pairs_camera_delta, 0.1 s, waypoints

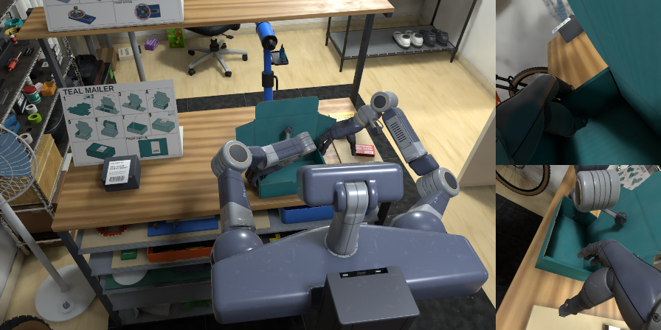R 316 -46 1348, 2 71 71, -100 -5 7, 94, tips 15 -7 125, 21 99 125, 4 104 125, -13 99 122, -28 100 105. L 33 46 1404, -17 63 76, 98 6 17, 12, tips 15 -34 124, 22 -62 126, 3 -60 125, -13 -59 121, -29 -58 109. Base. Camera 1926, -2 -71 -71

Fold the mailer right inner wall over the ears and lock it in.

R: position x=+20 y=-4 z=-14 rotation rx=+0.0 ry=+3.8 rz=+3.6 grip=+1 thumb thumb_x=+0 thumb_y=+0 thumb_z=+0 index index_x=+0 index_y=+2 index_z=+0 middle middle_x=+0 middle_y=-3 middle_z=+0 ring ring_x=+0 ring_y=+2 ring_z=-1 little little_x=+0 little_y=+0 little_z=+0 | L: position x=-1 y=-23 z=-22 rotation rx=+0.7 ry=+2.1 rz=-5.0 grip=+20 thumb thumb_x=+0 thumb_y=+12 thumb_z=+0 index index_x=+0 index_y=-9 index_z=+0 middle middle_x=+0 middle_y=-9 middle_z=+0 ring ring_x=+0 ring_y=-11 ring_z=+0 little little_x=+1 little_y=-12 little_z=+0 | base forward=+0 left=+0 turn_left=+0.0
